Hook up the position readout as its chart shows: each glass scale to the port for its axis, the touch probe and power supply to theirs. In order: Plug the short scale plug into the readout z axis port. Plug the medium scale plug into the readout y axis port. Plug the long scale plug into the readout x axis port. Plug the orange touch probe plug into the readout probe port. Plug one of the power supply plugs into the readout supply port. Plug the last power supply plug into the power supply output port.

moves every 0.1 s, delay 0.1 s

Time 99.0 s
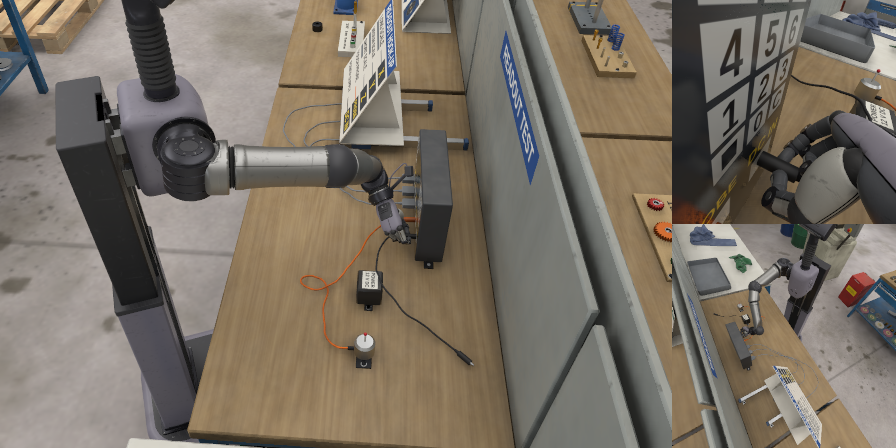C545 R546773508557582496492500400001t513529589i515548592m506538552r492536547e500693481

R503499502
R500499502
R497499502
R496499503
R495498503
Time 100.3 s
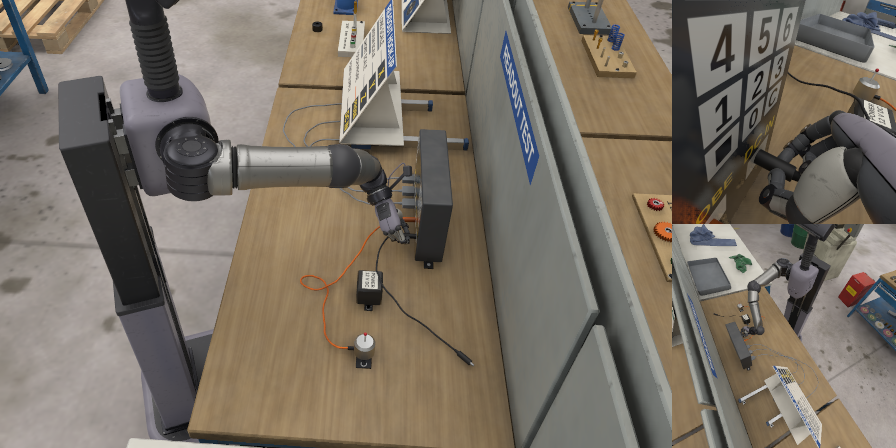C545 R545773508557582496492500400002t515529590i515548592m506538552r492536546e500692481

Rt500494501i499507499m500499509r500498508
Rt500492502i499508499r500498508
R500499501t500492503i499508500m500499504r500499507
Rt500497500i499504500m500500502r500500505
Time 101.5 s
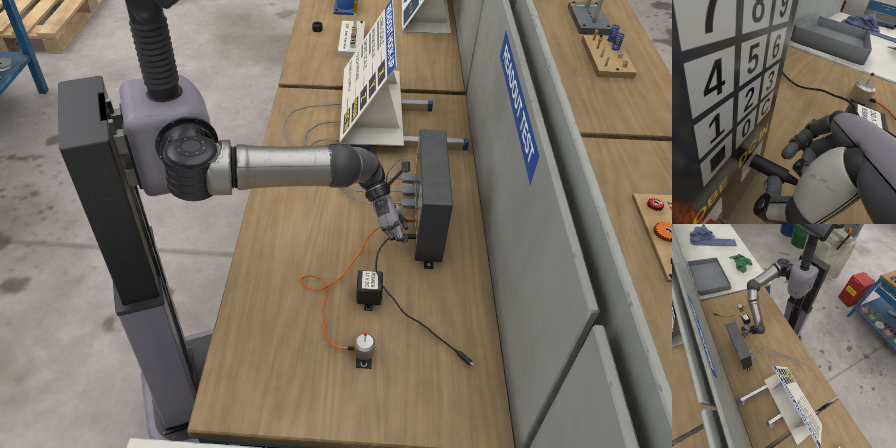C545 R542768509557582496493500400012t514522590i514557591m505537563r491534557e502688478

R479470466500503500500
R489475448500505500500
R499480432499506499500
R505484423499507500500
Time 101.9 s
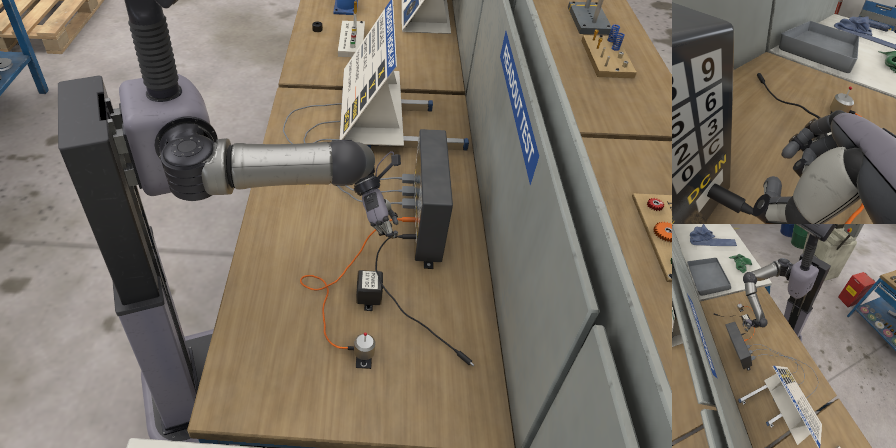C545 R537760501557582495491500400013t514522590i514558591m505536562r492534556e503681469

R511488420499507500500
R515494421500507500500e488490439
R523502423500507499500e487497448
R530510426500507499500e487505456
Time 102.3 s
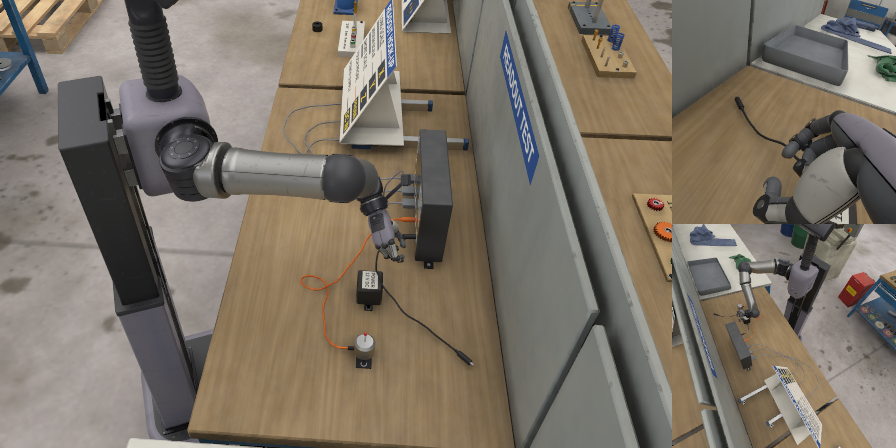C545 R540756474557582490483500401013t514522590i514558591m505536562r492534556e500675446

R537517428499507499500
R540521430499507500500
R541522431499507500500
R540523434500506499500
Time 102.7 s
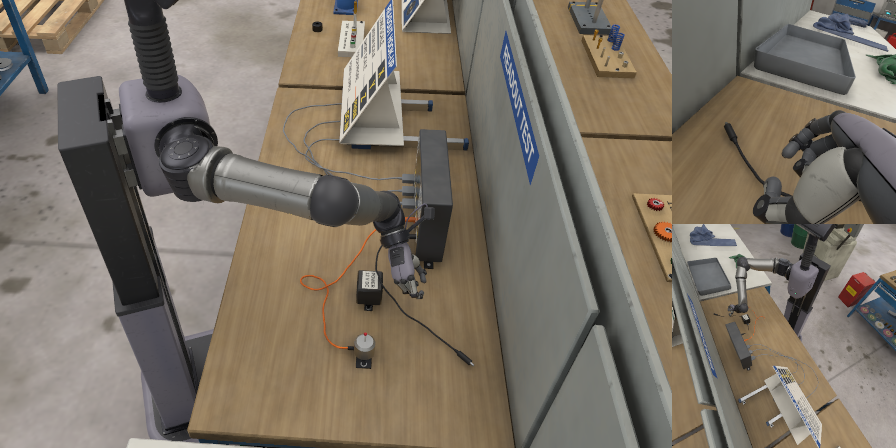C545 R550760454557581486476500403013t514522590i514558591m505536562r492534556e498677438

R534525444500506499500
R526527457500506499500
R516525474
R508520488500503499500
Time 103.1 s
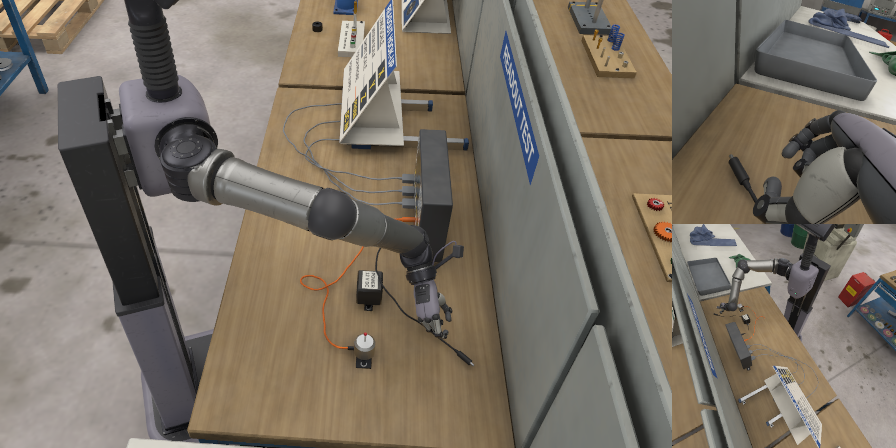C545 R561768435556581482469500405013t514522590i514558591m505536562r492534556e497683437

R503512496
hold
hold
hold
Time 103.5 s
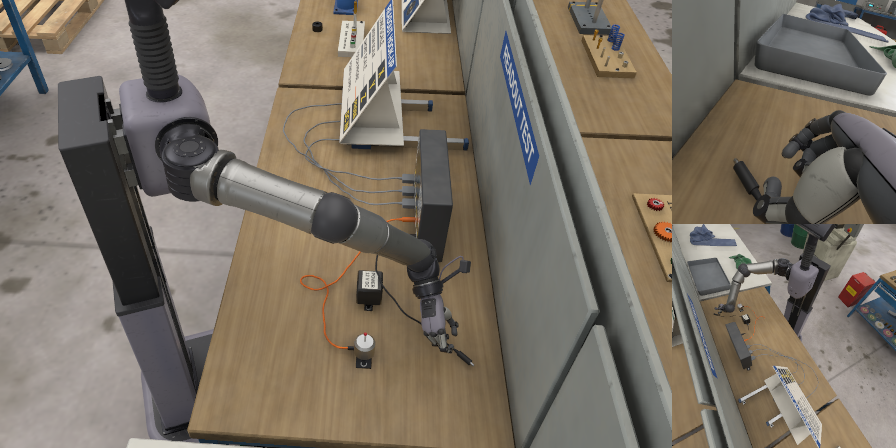C545 R564773431556581481467500406013t514522590i514558591m505536562r492534556e498688440

hold
R502503500500501500500
R506507499
R513514496
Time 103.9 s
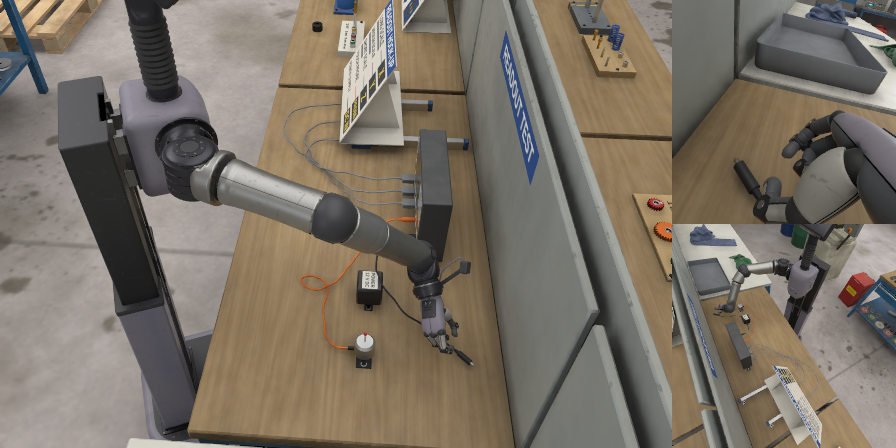C545 R564774431556581480466500406013t514522590i514558591m505536562r492534556e498689441

R518519495499501500500
R517523495
R513522497500501500500
R507518498
